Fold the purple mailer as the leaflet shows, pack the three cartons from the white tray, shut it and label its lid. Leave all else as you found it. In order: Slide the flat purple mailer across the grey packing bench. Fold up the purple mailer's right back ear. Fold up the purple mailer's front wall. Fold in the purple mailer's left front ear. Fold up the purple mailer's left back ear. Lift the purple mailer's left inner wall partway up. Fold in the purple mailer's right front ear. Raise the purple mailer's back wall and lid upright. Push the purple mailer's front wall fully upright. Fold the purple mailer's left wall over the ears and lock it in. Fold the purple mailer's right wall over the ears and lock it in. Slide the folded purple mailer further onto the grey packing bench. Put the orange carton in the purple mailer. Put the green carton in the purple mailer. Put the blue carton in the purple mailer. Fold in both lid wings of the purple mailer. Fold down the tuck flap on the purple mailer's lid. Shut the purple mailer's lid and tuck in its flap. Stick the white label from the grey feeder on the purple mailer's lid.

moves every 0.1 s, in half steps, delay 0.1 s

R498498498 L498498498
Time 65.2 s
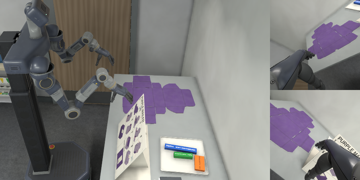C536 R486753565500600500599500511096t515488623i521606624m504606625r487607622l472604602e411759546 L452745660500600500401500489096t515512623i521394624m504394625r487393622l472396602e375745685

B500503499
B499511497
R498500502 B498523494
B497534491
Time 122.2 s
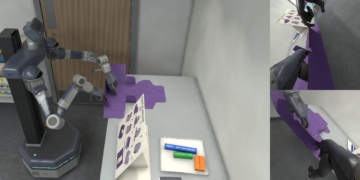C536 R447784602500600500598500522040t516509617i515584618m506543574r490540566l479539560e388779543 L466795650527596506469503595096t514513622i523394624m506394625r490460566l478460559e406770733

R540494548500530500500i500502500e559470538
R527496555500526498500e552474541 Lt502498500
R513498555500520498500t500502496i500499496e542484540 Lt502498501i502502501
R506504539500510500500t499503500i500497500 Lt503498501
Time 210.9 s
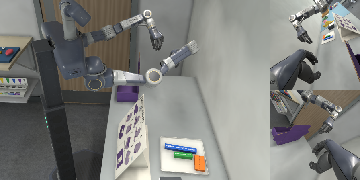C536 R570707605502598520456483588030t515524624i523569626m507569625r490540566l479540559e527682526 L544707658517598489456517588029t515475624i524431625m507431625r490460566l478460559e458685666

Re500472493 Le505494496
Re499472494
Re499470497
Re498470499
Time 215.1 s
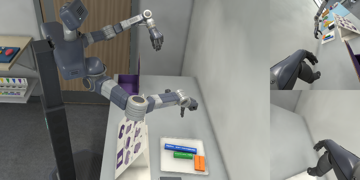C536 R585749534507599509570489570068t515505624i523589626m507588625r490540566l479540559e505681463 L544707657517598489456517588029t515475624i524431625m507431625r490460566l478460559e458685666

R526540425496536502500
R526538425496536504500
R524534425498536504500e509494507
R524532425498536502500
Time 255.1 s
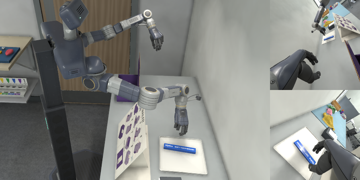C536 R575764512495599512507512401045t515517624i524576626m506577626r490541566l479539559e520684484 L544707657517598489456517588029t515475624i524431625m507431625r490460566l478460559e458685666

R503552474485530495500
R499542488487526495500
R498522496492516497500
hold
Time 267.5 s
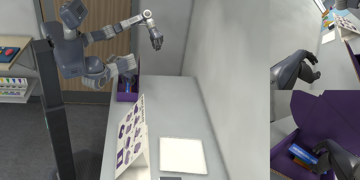C536 R496774645501600500600499500040t515519624i524574626m507574626r490540566l479539560e495690579 L544707658517598489456518588029t515475624i524431625m507431625r490460566l478460559e458685666

R480436426500480500500
R479450416498478500500
R482460425498482500500
R487480453498490500500
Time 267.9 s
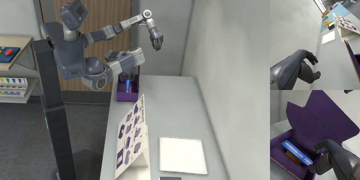C536 R493759631500600500599500512049t515515624i524579626m507579626r490540566l479539560e507676570 L544707658517598489456518588029t515475624i524431625m507431625r490460566l478460559e458685666

R494494484
hold
hold
hold
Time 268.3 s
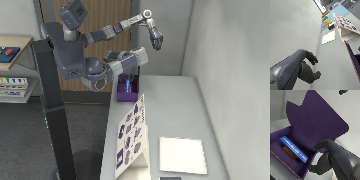C536 R491757626500600500599500517049t515515624i524579626m507579626r490540566l479539560e509674566 L544707658517598489456518588029t515475624i524431625m507431625r490460566l478460559e458685666

hold
R498494496e500492500 L497494494e502490498
R498482496e500480500 L498482496e502478498
R498470498e502472500 L498470496e504468496
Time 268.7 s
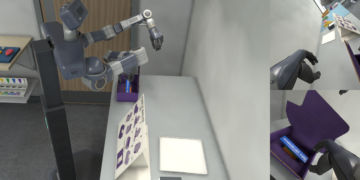C536 R491756626500600499599500517049t515515624i524579626m507579626r490540566l479539560e509673566 L544706658517598489456518588029t515475624i524431625m507431625r490460566l478460559e458685666

R500468498e502470498 L498466496e504464496
R500478498e502478498 L498476496e504474496
L498492496
hold
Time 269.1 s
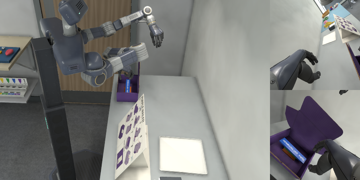C536 R491750626500600499599500517049t515515624i524579626m507579626r490540566l479539560e509667566 L544700658517598489456518588029t515475624i524431625m507431625r490460566l478460559e458679666

hold
hold
hold
B500502499
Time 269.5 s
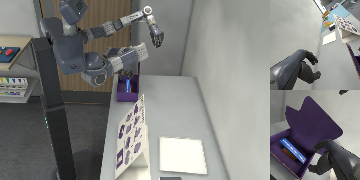C536 R491750626500600499599500517049t515515624i524579626m507579626r490540566l479539560e509667566 L544701658517598489456518588029t515475624i524431625m507431625r490460566l478460559e458679666

R500498496 B499507495
B498515490
B497523484
B496531479
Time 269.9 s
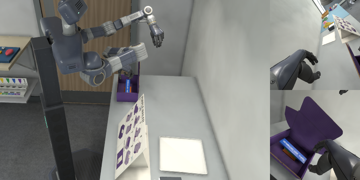C536 R490750627500600500599500514049t515515624i524579626m507579626r490540566l479539560e506667568 L544700658516598489459517590029t515475624i524431625m507431625r490460566l478460559e458679670

B495538475
B495544471
B494550467
B494554463
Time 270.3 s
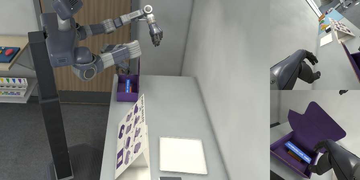C536 R486750636500600500600500506049t515515624i524579626m507579626r490540566l479539560e499667574 L542700662516598487466517592029t515475624i524431625m507431625r490460566l478460559e458679678

B494557461
B494559460
B493561460
B493561459
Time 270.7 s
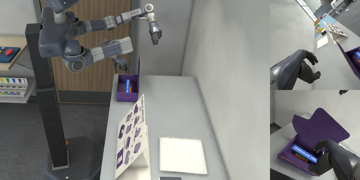C536 R482750649500600499600500494049t515515624i524579626m507579626r490540566l479539560e488667585 L541700668514598485477517596029t515475624i524431625m507431625r490460566l478460559e459679694

B493560460
B494557461
B494554464
B495549467
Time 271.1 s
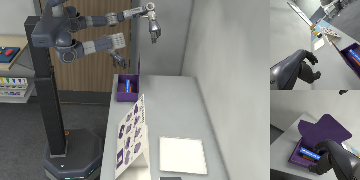C536 R479750662500600499598500482049t515515624i524579626m507579626r490540566l479539560e477667599 L540700675512598484489518598029t515475624i524431625m507431625r490460566l478460559e462679710

B495544470
B496538474
B496531479
B497523484
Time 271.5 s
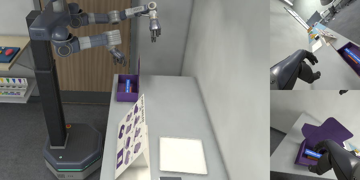C536 R479750672500600499596500473049t515515624i524579626m507579626r490540566l479539560e470667609 L540701679511598483498518598029t515475624i524431625m507431625r490460566l478460559e466679722

B498515489
B499507495
hold
hold
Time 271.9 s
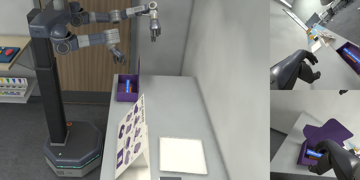C536 R479750675500600499596500470049t515515624i524579626m507579626r490540566l479539560e468667613 L540701680510598482501518598029t515475624i524431625m507431625r490460566l478460559e468679726

hold
hold
hold
hold
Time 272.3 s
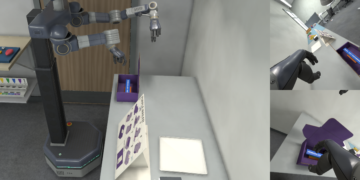C536 R479750674500600499596500471049t515515624i524579626m507579626r490540566l479539560e468667613 L540700679510598483501517598029t515475624i524431625m507431625r490460566l478460559e467679726

hold
hold
hold
Re503516493
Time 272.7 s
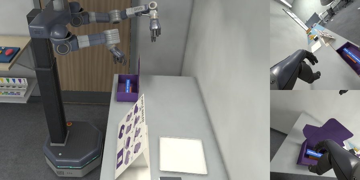C536 R479750675500600499596500471049t515515624i524579626m507579626r490540566l479539560e468667613 L540701680510598482501518598029t515475624i524431625m507431625r490460566l478460559e467679726

Re506538484
Re507548481
Re504544483
hold
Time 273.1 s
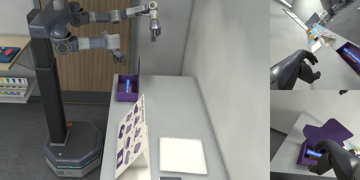C536 R479750675500600499596500471049t515515624i524579626m507579626r490540566l479539560e469674611 L540701680510598482501518598029t515475624i524431625m507431625r490460566l478460559e467679726

hold
hold
E502500
E518502
E547504
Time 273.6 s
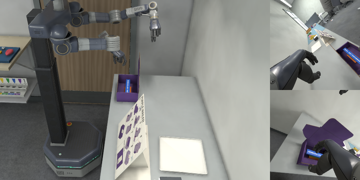C536 R479750675500600499596500471049t515515624i524579626m507579626r490540566l479539560e469677610 L540700680510598482501518598029t515475624i524431625m507431625r490460566l478460559e467679726

E578506
E597507
E597507
E577505
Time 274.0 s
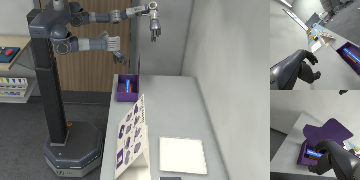C536 R479750675500600499596500471049t515515624i524579626m507579626r490540566l479539560e469677610 L540701680510598482501518598029t515475624i524431625m507431625r490460566l478460559e467679726

hold
hold
hold
hold
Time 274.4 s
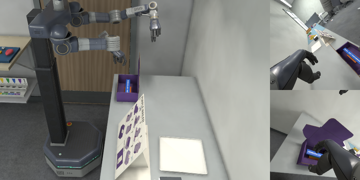C536 R479750675500600499596500471049t515515624i524579626m507579626r490540566l479539560e469677610 L540700680510598482501518598029t515475624i524431625m507431625r490460566l478460559e467679726

hold
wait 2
R510496490504486506500t500494500i500505500m499505500 L488504500498502498500t500508500i500492500m500492500
R524494479510472510500i500506500m499506500 L482510500496506498500t500516500i500484500m500484500
R531490471512468510500 L478514500494508498500
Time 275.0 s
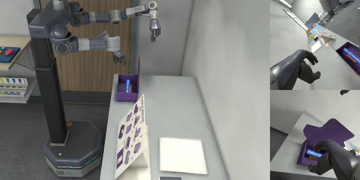C536 R480750674497600501597503478055t515512625i524582626m506582626r490540566l479539560e470676603 L539701680511598481502519598037t515479624i524427625m507427625r490460566l478460559e466681728

R533488467510466510500 L476514499494508498500t500509500
R533484465510466508500 L474514503496506498500
R529482465510466506500e492488412 L472514505496506498500
R525482461510466504500e484488412 L470514507494506498500
